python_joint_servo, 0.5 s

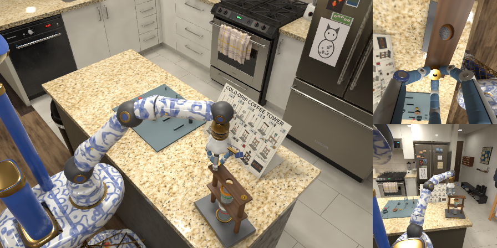R joints 22 40 -44 53 27 96 149, 458 -369 289, 0 0 -100, -90 44 0, 21, tips 0 -19 146, 17 9 147, -15 9 146. Torso joints 589. Base. Camera -105 -838 1163, 48 55 -68, 75 -66 0
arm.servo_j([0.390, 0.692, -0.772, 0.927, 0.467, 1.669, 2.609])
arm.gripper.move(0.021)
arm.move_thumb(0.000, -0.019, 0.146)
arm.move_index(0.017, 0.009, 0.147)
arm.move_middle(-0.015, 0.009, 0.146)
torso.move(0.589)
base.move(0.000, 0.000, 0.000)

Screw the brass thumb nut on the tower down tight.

arm.servo_j([0.379, 0.701, -0.805, 0.926, 0.489, 1.675, 2.785])
arm.gripper.move(0.015)
arm.move_thumb(0.000, -0.018, 0.146)
arm.move_index(0.016, 0.008, 0.146)
arm.move_middle(-0.014, 0.009, 0.146)
